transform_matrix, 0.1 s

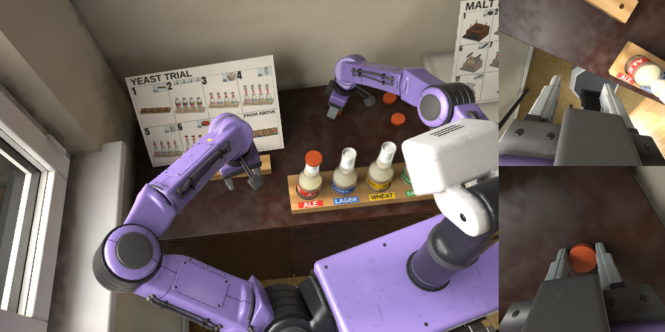R 672 -148 15, 12 12 -99, 71 -71 0, 40. L 440 216 228, 0 -1 -100, 0 -100 1, 60. Base. Camera -49 258 1193, 47 -6 -88, -33 -94 -11
right matrix: 0.698 0.707 0.117 0.672 0.696 -0.707 0.122 -0.148 0.169 -0.003 -0.986 0.015; gripper: 0.040
left matrix: 1.000 0.003 0.002 0.440 0.003 -1.000 -0.007 0.216 0.002 0.007 -1.000 0.228; gripper: 0.060
base: 0.000 0.000 0.000

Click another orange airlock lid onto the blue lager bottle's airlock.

right matrix: 0.698 0.706 0.118 0.672 0.695 -0.708 0.123 -0.149 0.171 -0.004 -0.985 0.016; gripper: 0.001
left matrix: 1.000 0.003 0.002 0.440 0.003 -1.000 -0.001 0.219 0.002 0.001 -1.000 0.227
